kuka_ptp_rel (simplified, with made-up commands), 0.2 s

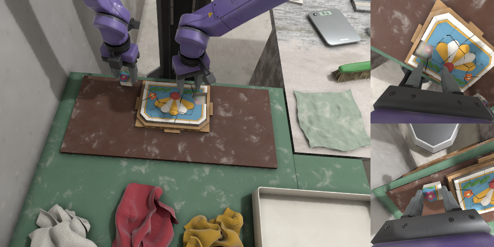R joints 134 4 19 127 -58 -21 88, 361 -155 70, 0 0 -100, 18 98 0, 46. L joints 111 15 48 113 -68 -58 -54, 384 45 71, 0 0 -100, 39 -92 0, 45. Torso joints 731. Camera 859 32 704, -48 1 -88, -6 100 5

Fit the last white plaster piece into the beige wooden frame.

R: PTP_REL {A1 -1.54, A2 -1.91, A3 4.64, A4 -3.44, A5 3.87, A6 -3.61, A7 0.29}
R: GRIP(37.3)
L: PTP_REL {A1 4.00, A2 3.69, A3 -3.08, A4 0.97, A5 3.07, A6 1.01, A7 11.36}
L: GRIP(85.3)
